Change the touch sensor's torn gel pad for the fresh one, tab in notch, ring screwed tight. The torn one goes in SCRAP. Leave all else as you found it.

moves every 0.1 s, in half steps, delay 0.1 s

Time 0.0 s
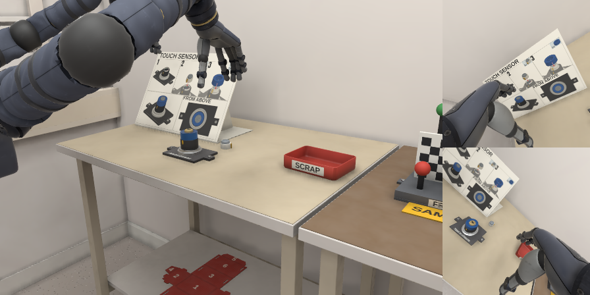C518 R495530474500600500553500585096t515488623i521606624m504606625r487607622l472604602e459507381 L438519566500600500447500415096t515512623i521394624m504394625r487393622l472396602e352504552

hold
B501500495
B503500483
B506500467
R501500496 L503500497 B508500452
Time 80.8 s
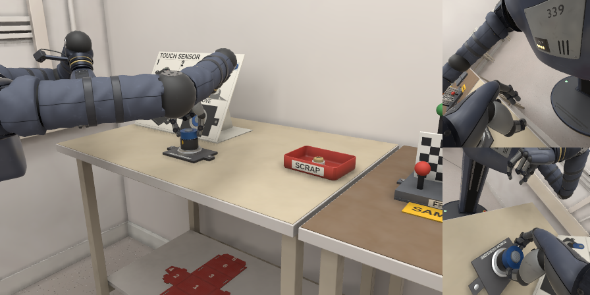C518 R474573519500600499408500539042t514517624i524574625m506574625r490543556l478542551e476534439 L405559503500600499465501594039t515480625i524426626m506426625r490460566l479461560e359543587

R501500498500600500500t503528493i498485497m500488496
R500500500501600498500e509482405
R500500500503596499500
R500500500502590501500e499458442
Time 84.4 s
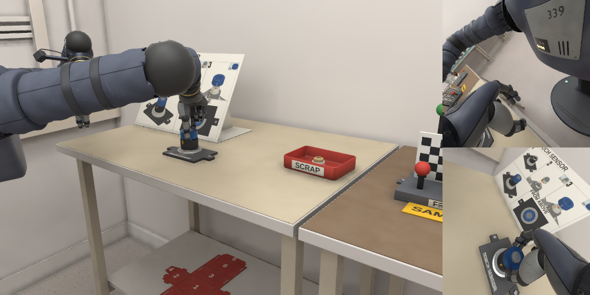C518 R473573519500600500490500599051t515514624i524579625m506579626r490541565l478540559e477521416 L405559503500600500465501594039t515480625i524426626m506426625r490460566l479461560e359543587

R503502499500410500500r500499501l500499501
R500502500499404502500
R499500502500398500500
R497500501502396501500
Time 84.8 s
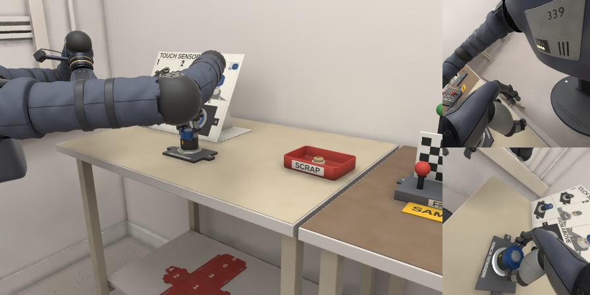C518 R474573518500600500427500568050t515514624i524579625m506579626r490540566l478539560e478533429 L405559503500600500465501594039t515480625i524426626m506426625r490460566l479461560e359543587

R498500499500398500500t500503500i500497500m500497500e480496600
R500500500500414500500t500505500i500495500m500495500
R499500502498436499500t500505500i500495500m500494500
R500500500499462497500t500499500i500499500m500494500
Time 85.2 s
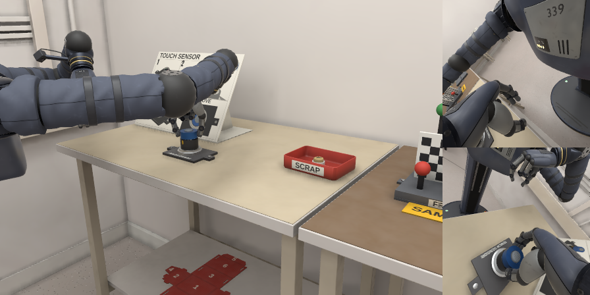C518 R473573519498600500401498511045t515516625i524576625m506575626r490540566l478539560e473533447 L405559503500600500465501594039t515480625i524426626m506426625r490460566l479461560e359543587

Rt500509499i500497500m500497499l501500499
Rt500521496i499491498m500493497r500500497l501501497
R503500499498500499500t501530492i499486497m500488495
Ri499485497m500487496r500500497l501500497
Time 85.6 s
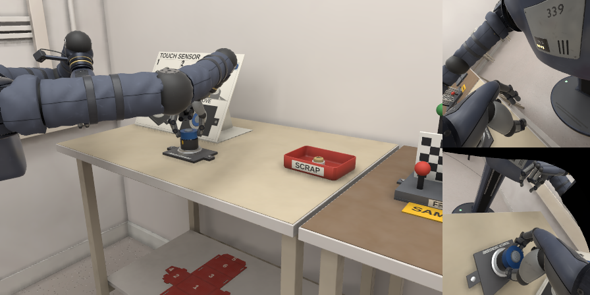C518 R474573519499600500400499505042t515518624i524576625m506574625r490540563l479540557e472533449 L405559503500600500465501594039t515480625i524426626m506426625r490460566l479461560e359543587

Rt503528493i498484497m500485496r500500497l501500498
Rl500500498
R498500499500504500500r500500497l500500498
R500500500500512500500t502523495i499487498m500488497l500500498
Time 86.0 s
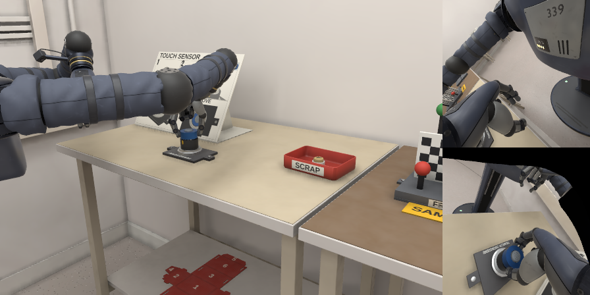C518 R474573519499600500400499506041t515518624i524575625m506574625r490540560l479539555e472533449 L405559503500600499465501594039t515480625i524426626m506426625r490460566l479461560e359543587

R501500498500526500500t502520496i499489498m500490497r500501497l500501498e512496470 Le499500502
R501500498501544498500l500501498
R501500498501568498500t503522495i498488498m499489497
R501502498500588500500t504525494i498487497m499488496r500501499l500501499e522502410
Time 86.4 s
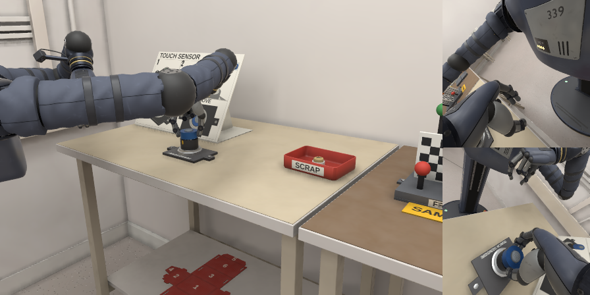C518 R474573519500600500408500538042t514518624i524575625m506574625r490541557l479540552e476533439 L405559503500600499465501594039t515480625i524426626m506426625r490460566l479461560e359543587

R501502498500598500500t504528493i498485497m499487496l500501499
R500500500500602500500t504529493m500486496r499501499e510478409
R500500500500596500500t504529492r499501499
R498500499502590501500e498456444
